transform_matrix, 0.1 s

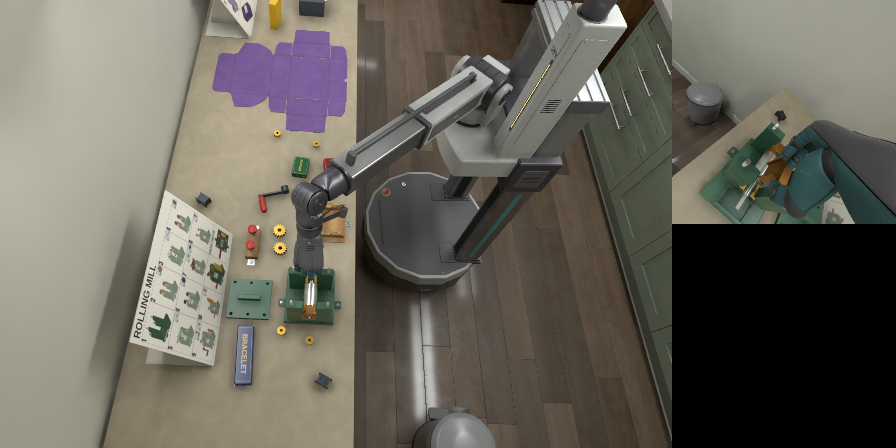R 581 586 211, 0 -15 -99, -2 99 -15, 22, tips 16 30 121, 21 68 122, 4 67 123, -12 67 120, -28 65 108. Base. Camera 609 1073 1370, -7 -47 -88, -100 3 6
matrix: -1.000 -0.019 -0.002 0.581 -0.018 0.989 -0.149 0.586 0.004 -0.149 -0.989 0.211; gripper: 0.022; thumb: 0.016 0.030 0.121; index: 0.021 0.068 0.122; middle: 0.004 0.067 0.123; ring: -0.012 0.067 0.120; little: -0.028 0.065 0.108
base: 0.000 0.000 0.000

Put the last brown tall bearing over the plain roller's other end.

matrix: -1.000 -0.016 0.018 0.582 -0.018 0.991 -0.134 0.584 -0.016 -0.134 -0.991 0.207; gripper: 0.008; thumb: 0.017 0.049 0.115; index: 0.021 0.056 0.119; middle: 0.004 0.060 0.120; ring: -0.012 0.064 0.119
